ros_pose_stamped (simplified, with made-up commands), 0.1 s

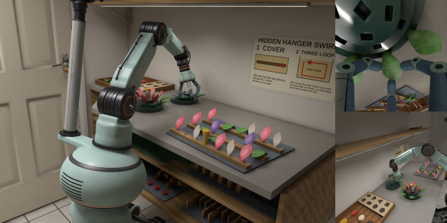R 538 8 51, -7 -36 -93, 14 -93 35, 39, tips 0 -27 133, 25 14 132, -23 15 133. Base. Camera -830 -818 499, 77 55 -32, 59 -81 2
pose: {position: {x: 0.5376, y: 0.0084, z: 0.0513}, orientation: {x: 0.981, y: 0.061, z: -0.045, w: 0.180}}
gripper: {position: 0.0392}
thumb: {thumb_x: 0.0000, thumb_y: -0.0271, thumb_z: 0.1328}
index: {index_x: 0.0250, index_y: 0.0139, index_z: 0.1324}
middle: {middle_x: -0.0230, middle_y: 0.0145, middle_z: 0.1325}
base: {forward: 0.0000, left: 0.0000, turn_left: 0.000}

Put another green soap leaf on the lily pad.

pose: {position: {x: 0.5376, y: 0.0084, z: 0.0482}, orientation: {x: 0.981, y: 0.060, z: -0.045, w: 0.180}}
gripper: {position: 0.0241}
thumb: {thumb_x: 0.0000, thumb_y: -0.0253, thumb_z: 0.1320}
index: {index_x: 0.0194, index_y: 0.0103, index_z: 0.1294}
middle: {middle_x: -0.0200, middle_y: 0.0133, middle_z: 0.1311}
base: {forward: 0.0000, left: 0.0002, turn_left: 0.000}
